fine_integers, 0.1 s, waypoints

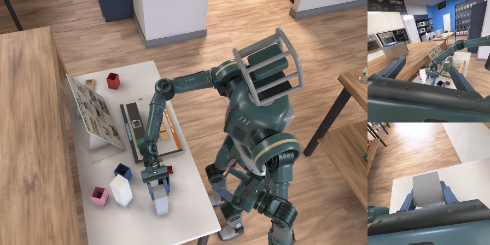R 497 129 164, -1 77 -63, 100 1 0, 54. L 305 288 507, 57 -82 -7, -76 -50 -43, 110. Base. Camera 589 669 1411, -20 -57 -80, -95 31 2
49668,12886,16384,-16873,-16948,-7956,5362,30537,28816,50713,15881,-13331,18692,11000,0,0,0

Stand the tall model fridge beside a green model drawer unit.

49753,12197,21677,-16850,-16832,-8059,4380,30539,28833,50654,15883,-13334,18692,11000,0,-5,-1
